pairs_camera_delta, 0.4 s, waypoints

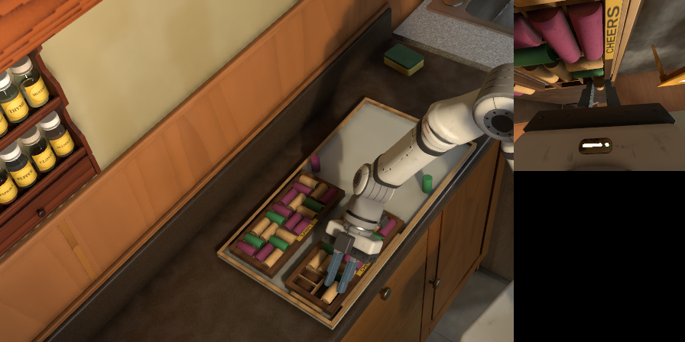R 163 233 1400, -32 93 19, 76 37 -54, 21. Base. Camera 2174, -14 -66 -74

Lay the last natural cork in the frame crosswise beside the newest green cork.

position x=+0 y=+4 z=+5 rotation rx=+0.1 ry=+0.0 rz=+0.0 grip=-5 | base forward=+0 left=+0 turn_left=+0.0
